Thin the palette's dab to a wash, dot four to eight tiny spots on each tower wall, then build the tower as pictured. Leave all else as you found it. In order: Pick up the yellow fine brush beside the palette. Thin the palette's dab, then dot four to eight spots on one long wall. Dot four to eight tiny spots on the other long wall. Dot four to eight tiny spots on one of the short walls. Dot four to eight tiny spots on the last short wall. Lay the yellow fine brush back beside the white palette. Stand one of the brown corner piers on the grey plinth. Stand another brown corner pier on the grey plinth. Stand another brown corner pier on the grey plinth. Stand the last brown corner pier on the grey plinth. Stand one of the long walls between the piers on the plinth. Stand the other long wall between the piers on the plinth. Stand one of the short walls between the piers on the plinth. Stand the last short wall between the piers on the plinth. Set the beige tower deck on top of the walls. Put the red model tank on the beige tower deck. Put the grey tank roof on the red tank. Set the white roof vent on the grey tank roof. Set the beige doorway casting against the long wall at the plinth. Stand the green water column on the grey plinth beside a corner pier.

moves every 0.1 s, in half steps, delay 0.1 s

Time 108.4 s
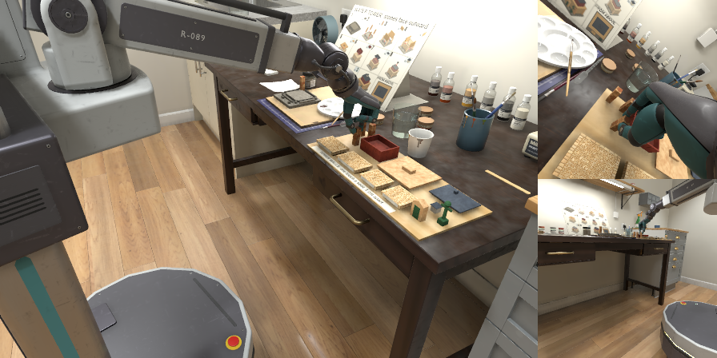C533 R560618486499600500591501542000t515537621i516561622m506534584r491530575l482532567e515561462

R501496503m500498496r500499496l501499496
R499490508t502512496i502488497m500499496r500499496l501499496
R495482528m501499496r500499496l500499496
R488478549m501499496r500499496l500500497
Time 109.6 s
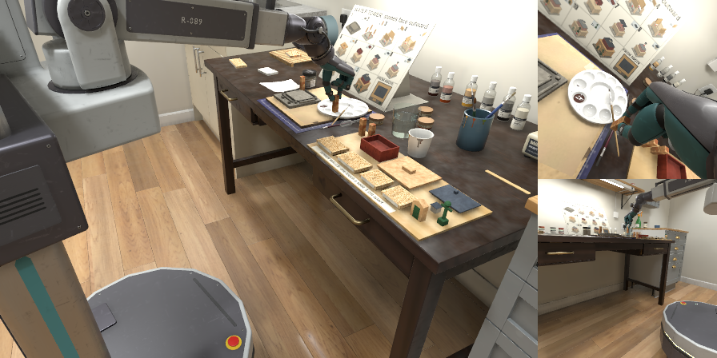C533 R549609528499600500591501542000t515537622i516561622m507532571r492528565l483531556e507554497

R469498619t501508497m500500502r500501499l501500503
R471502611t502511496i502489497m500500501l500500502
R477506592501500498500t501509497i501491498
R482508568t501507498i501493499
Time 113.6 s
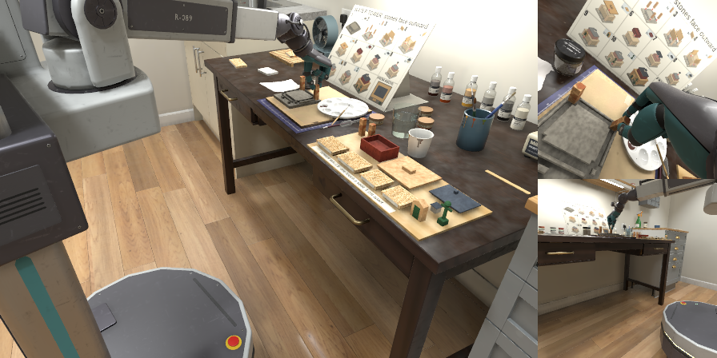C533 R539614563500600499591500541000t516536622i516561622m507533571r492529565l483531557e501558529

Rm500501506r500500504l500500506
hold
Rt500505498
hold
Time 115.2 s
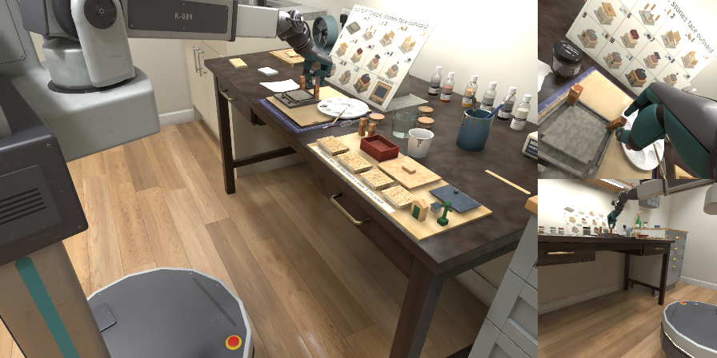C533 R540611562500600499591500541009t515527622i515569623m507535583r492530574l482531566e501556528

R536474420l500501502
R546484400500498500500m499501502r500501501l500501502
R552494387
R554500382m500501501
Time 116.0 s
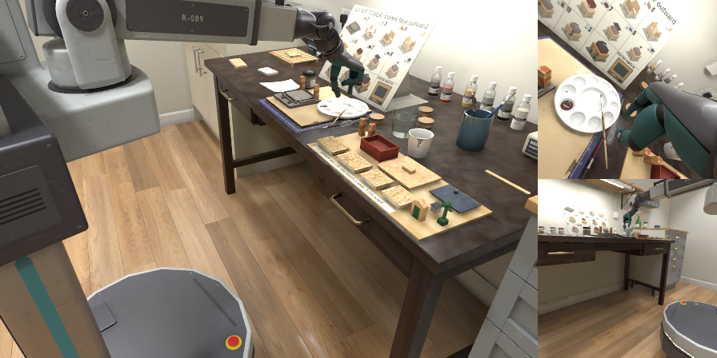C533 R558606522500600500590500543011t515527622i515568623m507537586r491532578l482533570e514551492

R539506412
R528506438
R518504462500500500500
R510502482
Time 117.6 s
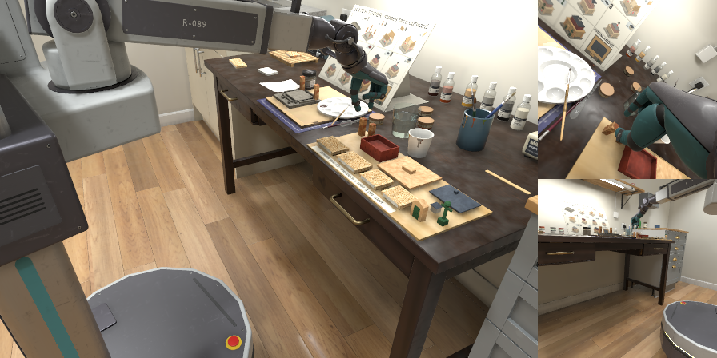C533 R567607501500600500590500544011t515527622i515568623m507537587r491532578l482533570e522553475

R502526501499502502500
R503534499
R501536498
R500532500500502500500
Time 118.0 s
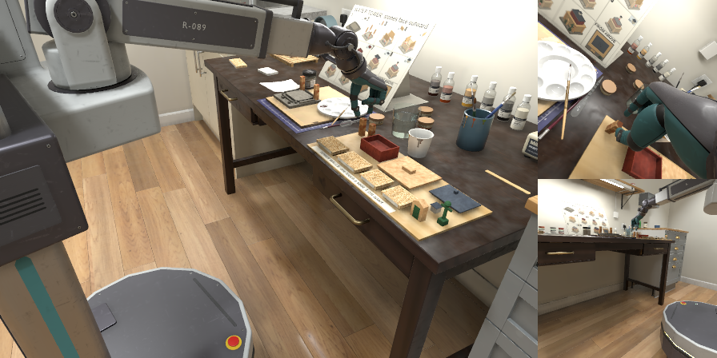C533 R567612501499600500590501543011t515527622i515568623m507537587r491532578l482533570e522557475

R502522501
R502516501
hold
hold
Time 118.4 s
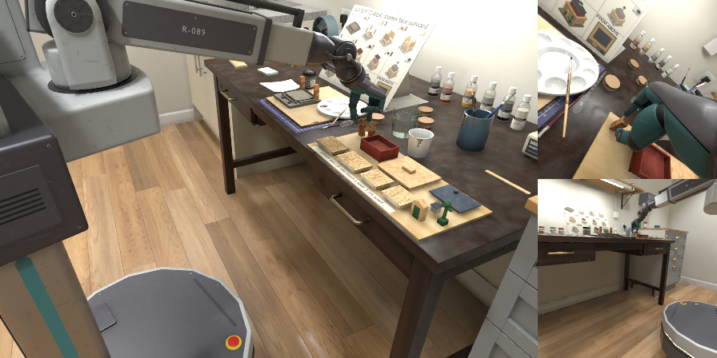C533 R567618501499600500591501542011t515527622i515568623m507537587r491532578l482533570e522561475

hold
Rt500504500i500499500
Rt499506500i500496500
Ri501492499
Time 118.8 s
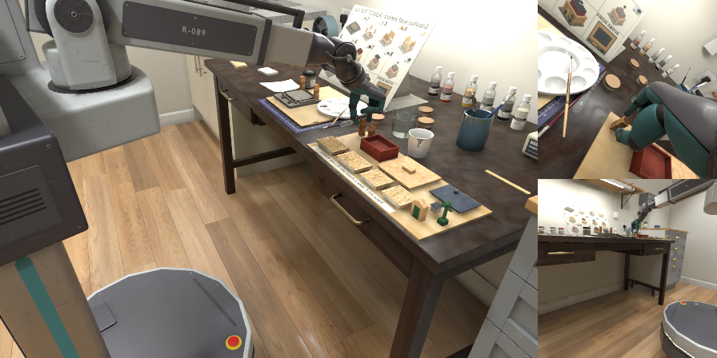C533 R567618501499600500591501542010t515528622i515568623m507537587r491532578l482533570e522561475

Rt499505500i500497500
Rt500504500i500498500
hold
Rt501500500
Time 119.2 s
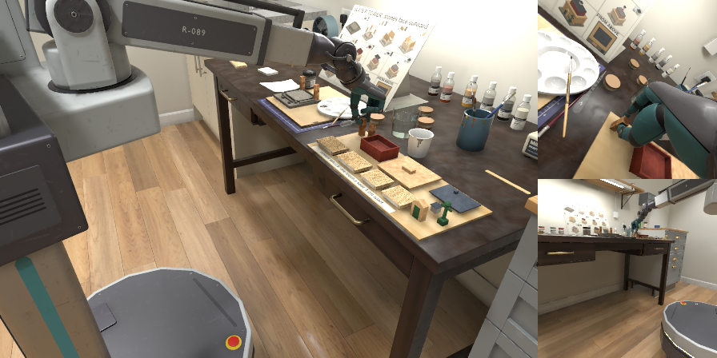C533 R567618501499600500591501542001t515534622i516563622m507537587r491532578l482533570e522561475

Rt501505498i501495499m500499499r500499499l501500500
Rt501510496i501490498m500498496r500499496l501499497
Rt501513495i502487497l502499496
Rt501511496m500498496r500499496
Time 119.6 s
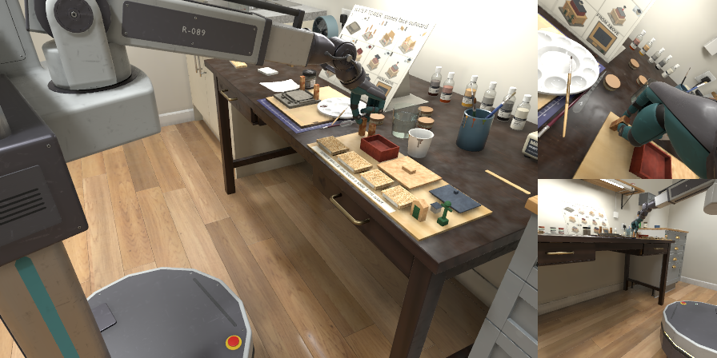C533 R567618501499600500591501542000t515536622i516561622m507536585r491531577l482532569e522561475

Rm500498496r500499496l502500496
R499498502t501509497i501492498m500498496r500499496l501499496
R498492504t501507498i501495499m500499496r500499496l501499496
R490486513t501506498i500497499m500499496r500499496l500500497
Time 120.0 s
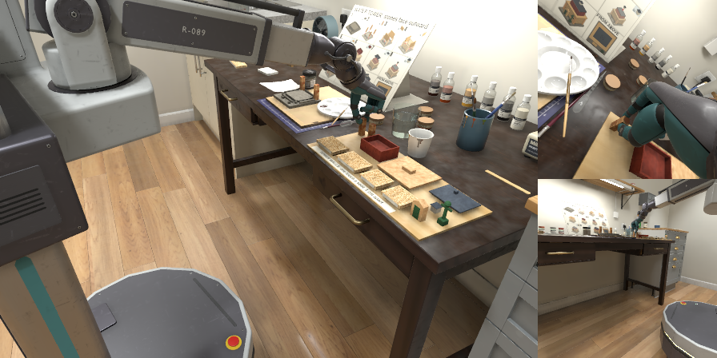C533 R567618501499600500591501542000t515536622i516560622m507533580r492530573l483531564e522561475

R479478530t501505499i500498500m500500497r500499496l500500499
R462474554t501504499i500499500m500501500r500500498l500500502
R447472575t501503499m500501502r500501501l500500504
R436474590m500501504r500501502l500501504
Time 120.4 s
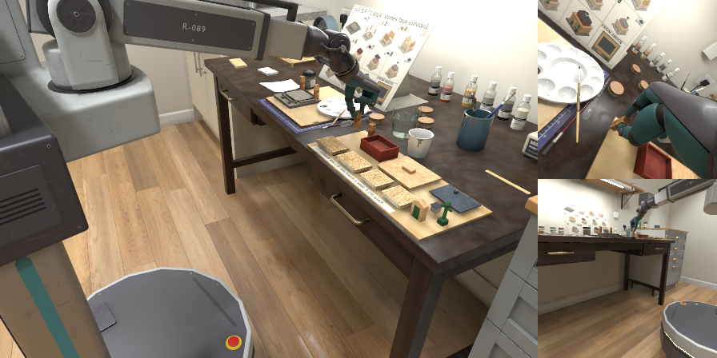C533 R563613507499600500591501542000t515535622i516561622m507533576r492529569l483531561e518557480

R430480601t500505498i500497499
R425488607t501507498i501495499m500500501r500500499
R424492609t501509497i501492498m500500498r500500497l501500499
R425496607502498501500t502511496i502488497m500499496r500499496l501500496
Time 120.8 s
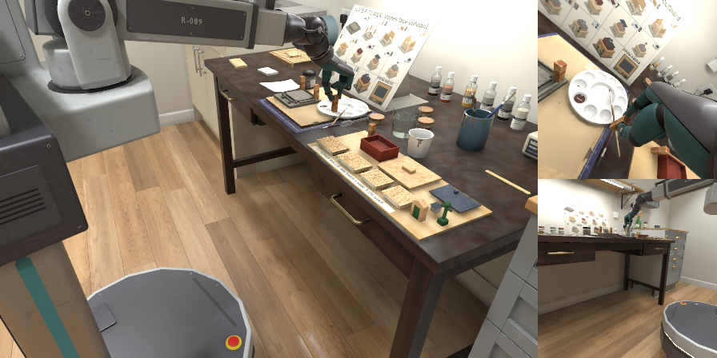C533 R548609528500600499591501542000t515536622i516562622m507534580r492530572l482531564e506554497

R425498607t501511496i502487497m500499496r500499496
R424498605m500499496r500499496l501500496
R423498606m500499496r500499496l501500497
R426498605t501510497i501492498m500499496r500500496
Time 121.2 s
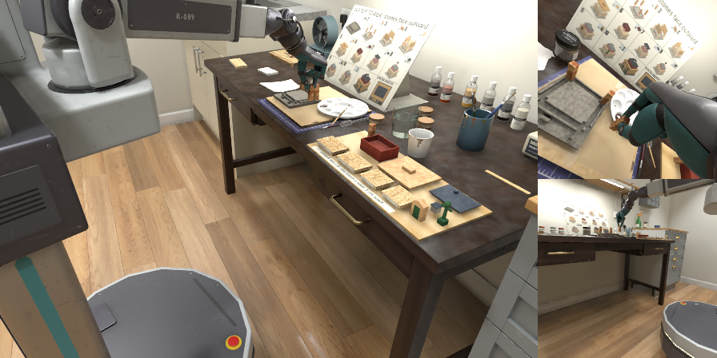C533 R531608550500600500591500542000t515536622i516560622m507533576r492529568l483531560e493553515

R430502601t501508498i501495499m500500497
R438506587t501506498i500497499m500501500l501500501
R452508569t501505498i500498499m500501503r499501501l500500503
R470508546t501504499i500499500m500501505r499501503l500500505
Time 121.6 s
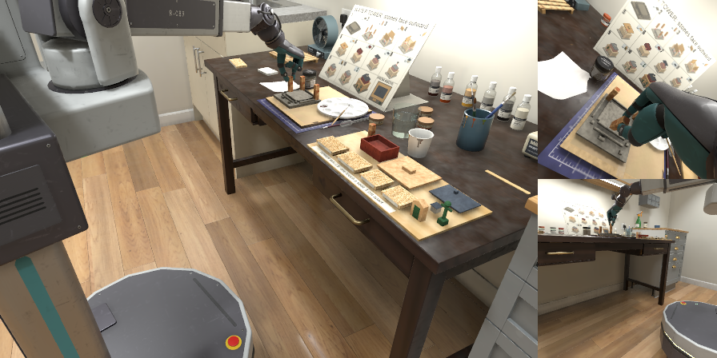C533 R516608571500600500591500542000t515535622i516560622m507532572r492529565l483531558e481554534

R485508524t501503499m500501506r499501504l500500506
R494508508m500501505r500500504l500500505
Rt500504498i500497499
Rt500506498i500495499
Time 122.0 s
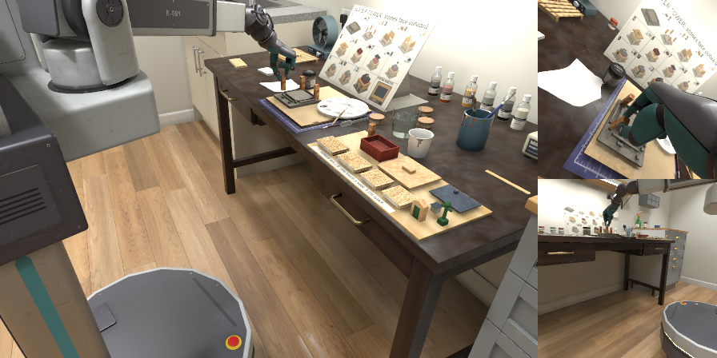C533 R511610577500600500591500542000t516535622i516561622m507534578r492530571l482531563e477555540

Rt501508498i501493499m500500499r500500498l501500500
Rt501511496i502488497m500499496r500500496l501500498
Rt501512496i502487497r500499496l501500497
Rt501510497i501490498m500499496r500499496l501500496
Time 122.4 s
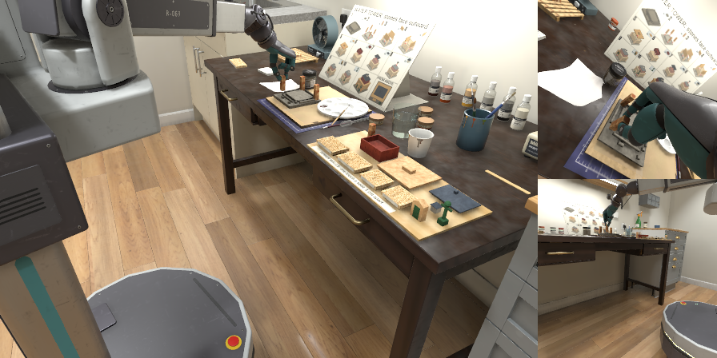C533 R511610577500600500591500542000t515537622i516561622m507534578r492530571l483531563e477555539

Rt501508497i501492498m500499496r500499496
Rt501507498i501495499
Rt501505498i500497499m500500501r499501499l501500501
Ri500498500m500501503r499501501l501500503
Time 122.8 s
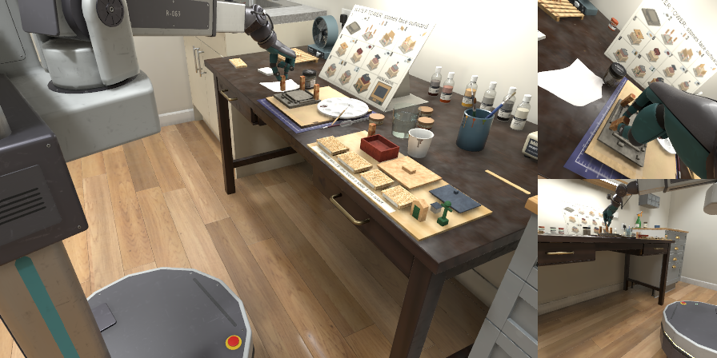C533 R511610577500600500591500542000t515536622i516560622m507532573r492529567l483531559e477555539

Rt501504499i500499500m500501505r499501503l500501505
Rt501503499m500501505r500501504l500501505
Rt501504499i501497500m500501504l500501505
Rt501506498i501495499l501500502
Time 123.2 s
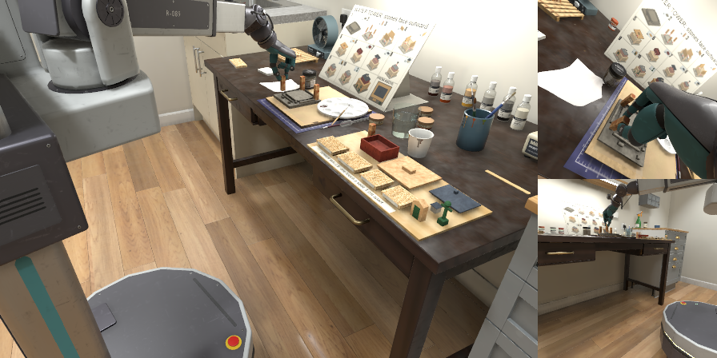C533 R511610577500600500591500542000t515536622i516562622m507533578r492530570l482531563e477555539

Ri501494499m500500499r500500498l501500500
R503500499l501500499
R503502499498500499500t500507498i500494499m500499497r500499496l501500499
R501504498t500506498l501500499
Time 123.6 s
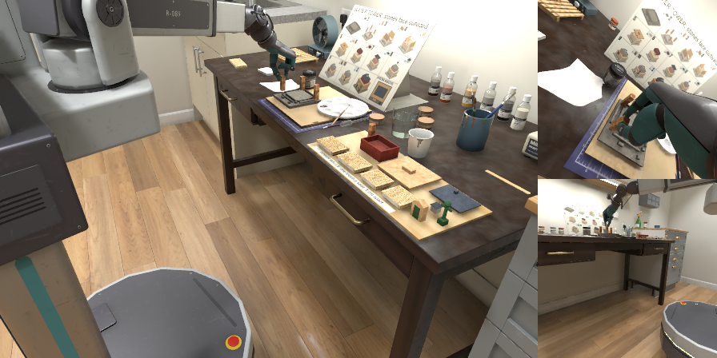C533 R511610577500600500591500542000t516536622i516561622m507534579r492530571l483531563e477555539

R501510498498498499500t500505498i500496499
R501514498i501497499m500500501r500500499l501500501
R503512499t501504499m500501502r499500501l500500502
R503508499t501507498i501493499
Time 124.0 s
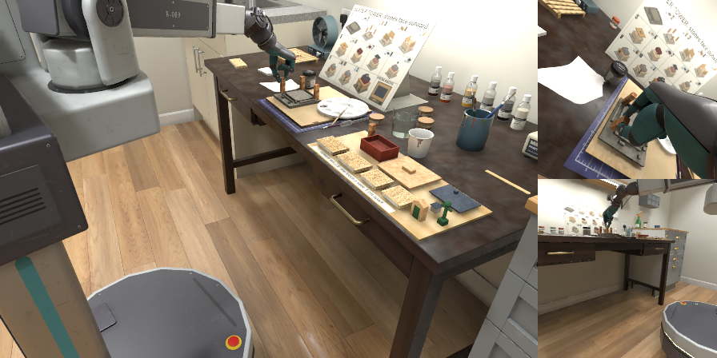C533 R511612577500600499590500543000t515536622i516562622m507533577r492529569l483531562e477557540

R503506499t501511496i501488497m500500498r500500498l501500500
Rt501512496i501487497m500499496r500499496l501500497
Rm500499496
Ri502488497m500499496r500499496l501500497
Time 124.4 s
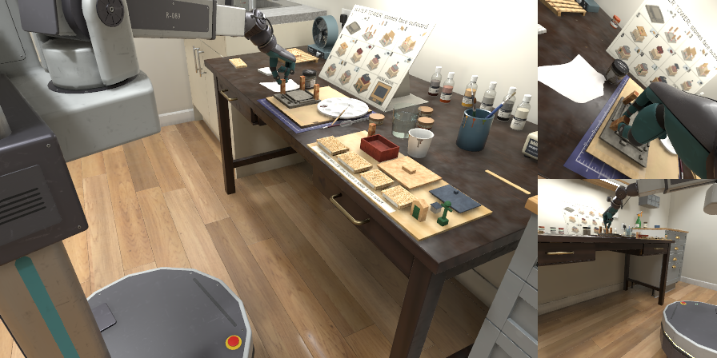C533 R511614577500600499590500543000t515537622i516561622m507533576r492529569l483531562e477558540

Rt501510496i501492498m500499496r500500496l501500497
Rt502508497i501495499m500500497l501500499
Rt501506498i500497499m500500501r500501498l501501501
Rt501505499i500498500m500501504r499501501l501501504
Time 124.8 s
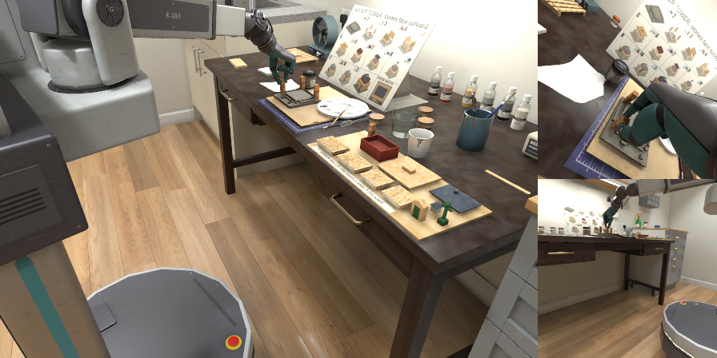C533 R511614577500600499590500543000t515536622i516560622m507532572r492529565l483530558e477558540

Rt500504499m500501506r499501503l500501505
Rt501506498i501495499r499500503
Rt501509497i502490498m500500501r499500500l501500502
Rt501508497i501491498m500500497r500500497l501500499
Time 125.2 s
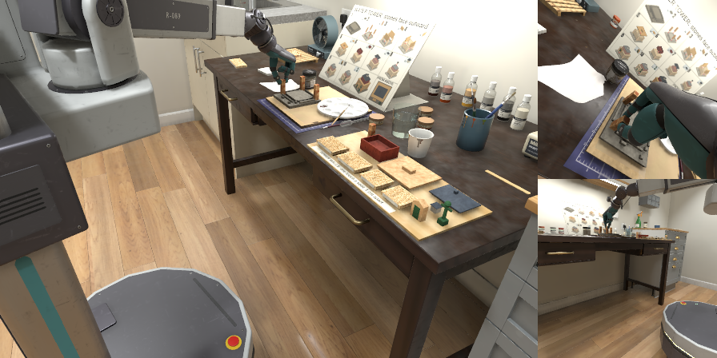C533 R511614577500600499590500543000t516536622i516562622m507533577r492530569l482531562e477558540

Rt501507497i501493498l501500498
Rt501507498i501495499l501500499
Rt501505498i501497499m500500501r500500499l501500501
Rt500504499i500498500m500500502r500500501
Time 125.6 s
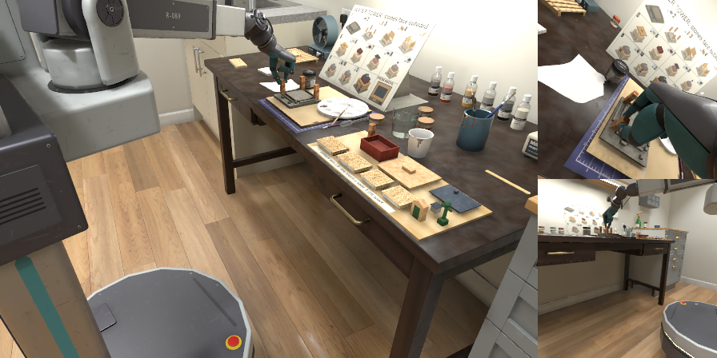C533 R511614577500600499590500543000t515536622i516561622m507533574r492530567l483531560e477558540

Rt500502500i500499500m500500501l500500501
Rt500500499i500499500m500500499r500500499l500500499
R503498499t500499500i499500500r500500499l500500499
Ri500501500
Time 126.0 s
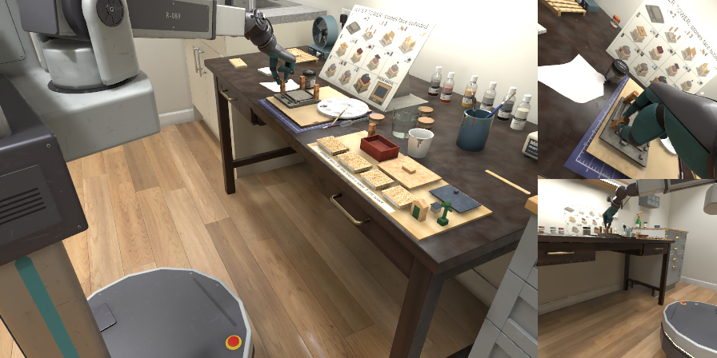C533 R511614577500600499590500543000t515535622i516561622m507533575r492529568l482531560e477558540

Rt500499500
Rt500498500i500502501
R503496499t500495500i499505501m500500502r500500501l500500502
R504488495t500494500i499506501m500501507r500500503l500500505
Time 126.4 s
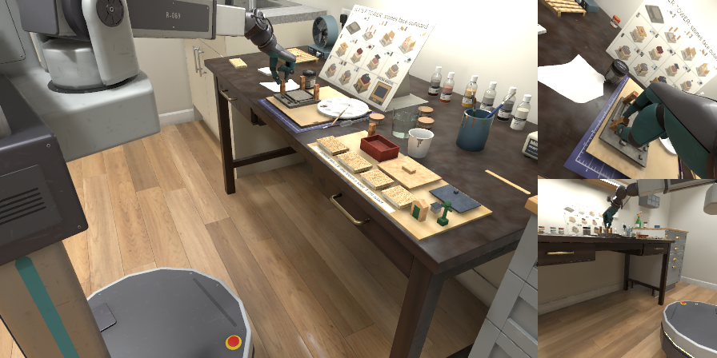C533 R511613577500600499590500543000t515533622i516562622m507533575r492529568l482531560e477558540

R511480483m500502508l500500504
R525472467m499502508r499501503l501500506
R541472443m499502506r499501503
R557474420r500501503l500500504
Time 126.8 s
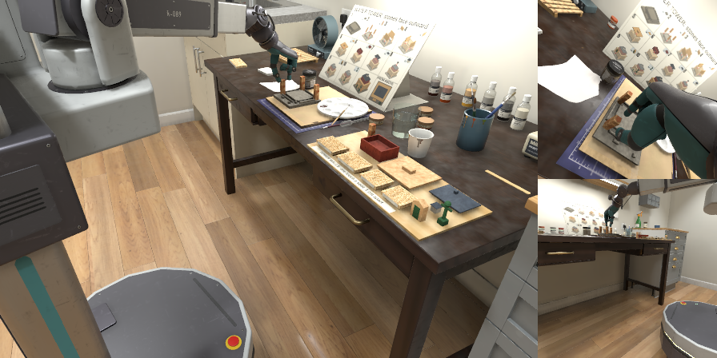C533 R513610574500600499590500543009t515528622i515568623m507535583r492530571l482531564e479555537

R570484401m500501502r500501503l500501502
R575494393r500501503l500501502
R579500388l501501502
R580502386r500500502l500501502
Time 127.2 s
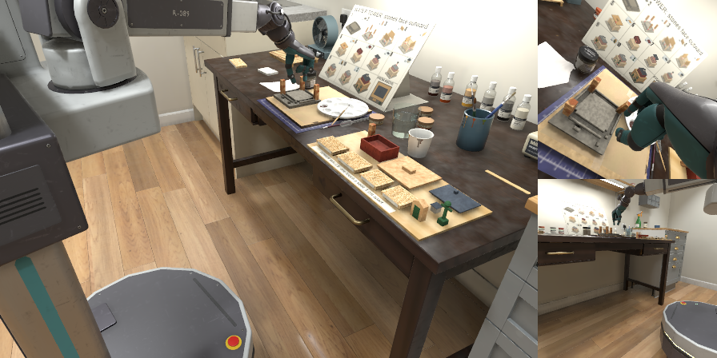C533 R527606555500600499590500543010t515527622i515568623m506536586r492531576l482531568e489551519

R580502386l500501502
R580502386501502498500l500501502
R580502386
R580504386
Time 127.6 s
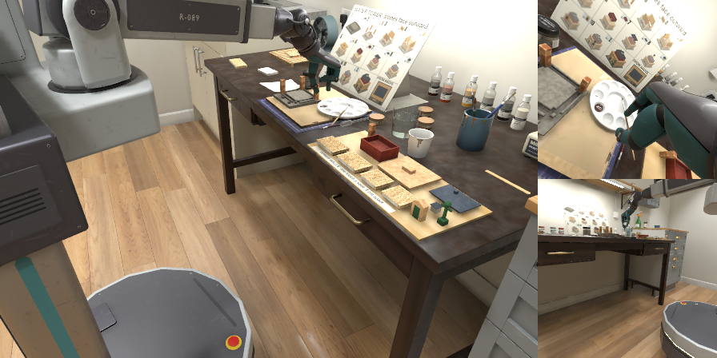C533 R544606531500600500590500543010t515527622i515568623m506536586r492531578l482532570e502552499

R582504387
R581502389
R573502398
R564502410
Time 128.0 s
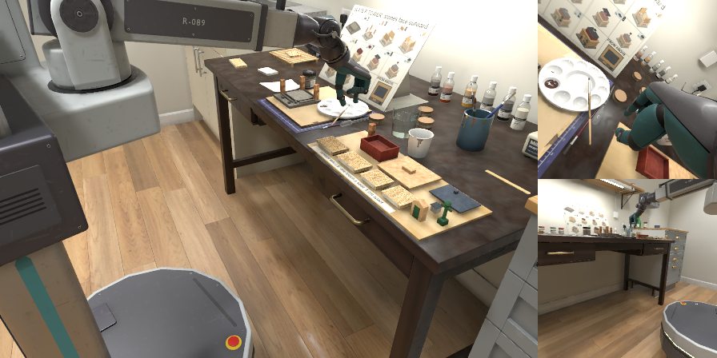C533 R560607508500600500590500543010t515527622i515568623m506536586r492531578l482532570e515552480

R548502431
R534500456
R518500477
R508500492
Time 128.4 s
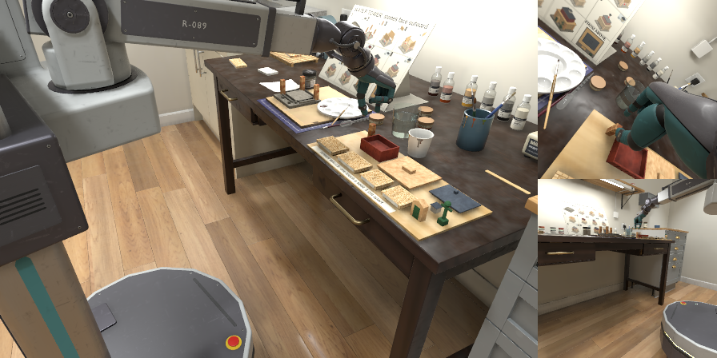C533 R571607493500600500590500543010t515527622i515568623m506536586r492531578l482532570e524552468

hold
hold
R500502500
hold
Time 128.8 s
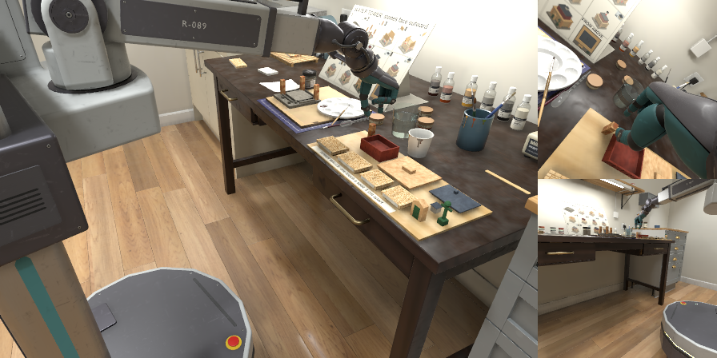C533 R572607491500600500590500543010t515527622i515568623m506536586r492531578l482532570e525552467

hold
R502500501
hold
hold
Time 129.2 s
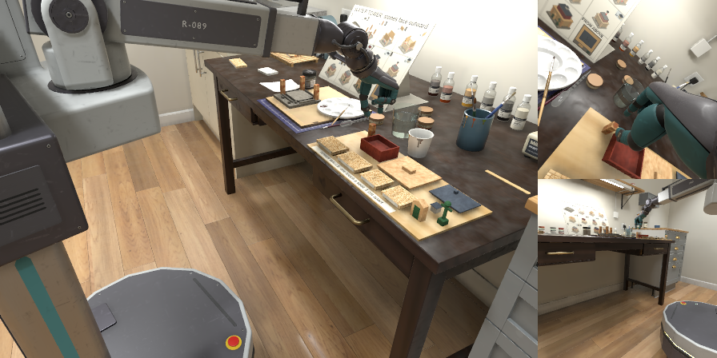C533 R572607491500600500590500543010t515527622i515568623m506536586r492531578l482532570e525553467

R501500503
hold
hold
R500508500
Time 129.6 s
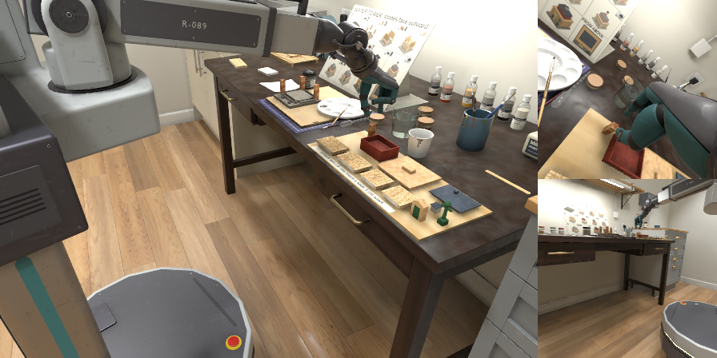C533 R572607492500600500590500543010t515527622i515568623m506536586r492531578l482532570e525553467

R500516500501500503500
R502528501
R502536501
R502536501500502500500
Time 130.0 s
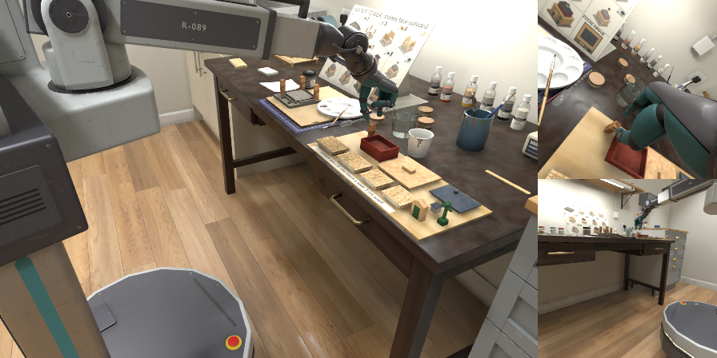C533 R572610492499600500590500543010t515527622i515568623m506536586r492531578l482532570e526555467

R502532501
R502522501
R500514500
R500506500
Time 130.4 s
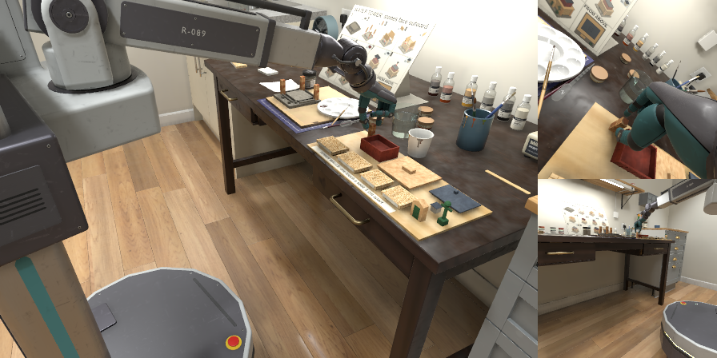C533 R572617492499600500591500542010t515527622i515568623m506536586r492531578l482532570e526560467

hold
hold
Rt500503500i500497500
Rt500506500i501494499
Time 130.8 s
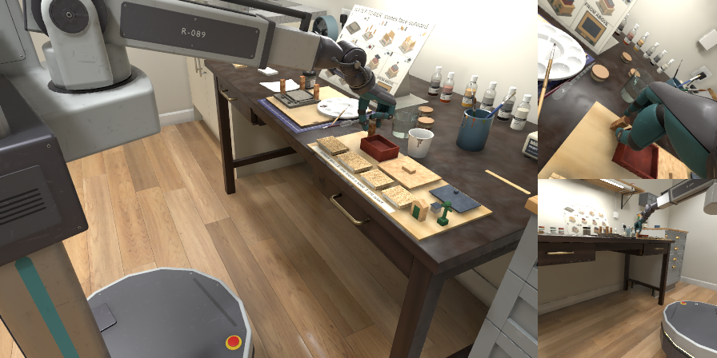C533 R572618492499600500591500542010t515527622i515568623m506536586r492531578l482532570e526561467

Ri501494499
Rt500505500
Ri500501500
Ri500501500
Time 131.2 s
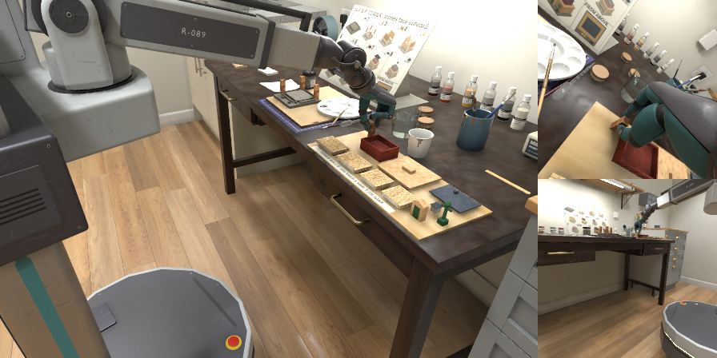C533 R572618492499600500591500542001t515533622i516562622m506536586r492531578l482532570e526561467

Rt500502500i500497500
Rt500504498i499502500r500500499l501500500
Rt500501500i499506501
Rt500504499i500502500
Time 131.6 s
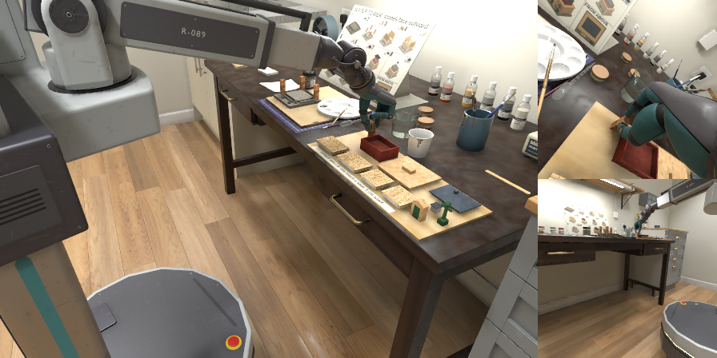C533 R572618492499600500591500542000t515535622i516563622m506536586r492531578l482532570e526561467

Rt501507498i501493499m500499497r500499497l501500498
Rt501512496i502487498m500498496r500499496l501499496
Rt501512496m500498496r500499496
Rt501513496i501489498m500498496r500499496l502499496
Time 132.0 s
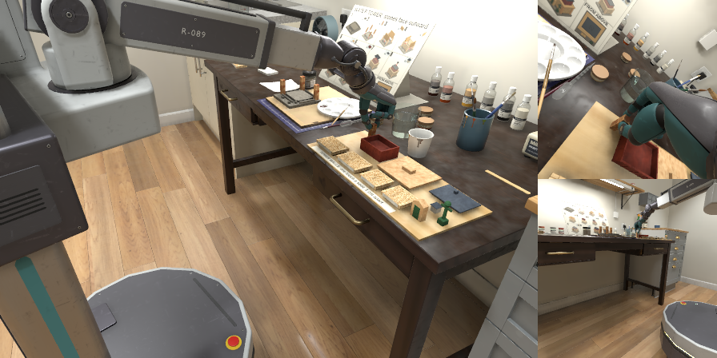C533 R572618492499600500591500542000t516539621i516564622m506535584r492531576l482532568e526561467

Ri501491498m501498496r500499496l502500496
Rt501511496i501492498m501499496r500499496l501500496
Rt501509497i501495499m500499496r500499496l501499496
R499496502t500507497i500497499m500499496r500499496l500500497
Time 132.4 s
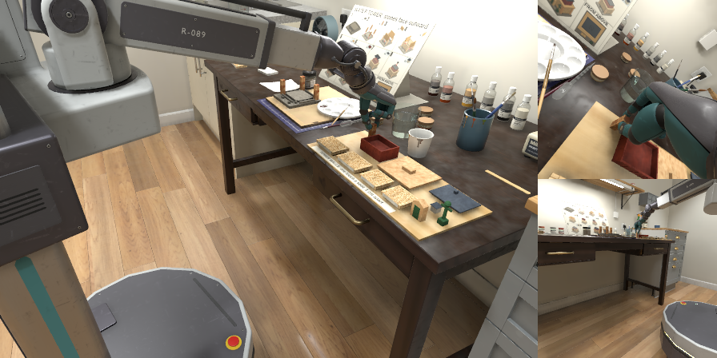C533 R572618492499600500591500542000t515539622i516563622m507534580r492530572l484531563e526561467

R497490507t500505498i500498500m500499496r500500496l500500499
R484484522i500498500m500500498r500501498l500501502
R470480541t501507498i501495499
R451476564t501509497i501492499m500500499r499500498l500500501
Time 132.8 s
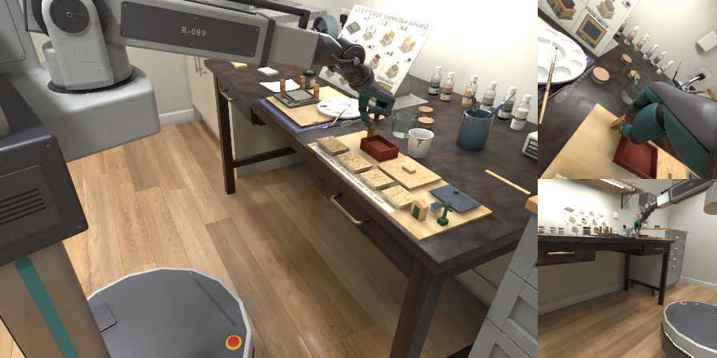C533 R570616494499600500591500542000t515539622i515564622m507533576r492529568l483531560e524559469

R437476582t501511496i501489498m500499497r499500496l500500499
R428480594t501511495i501488497m500499496l501500498
R423484600t501511496i501490498m500499496r500500496l501500498
R420486603t501510496i501491498m500500497r500500496l501500498
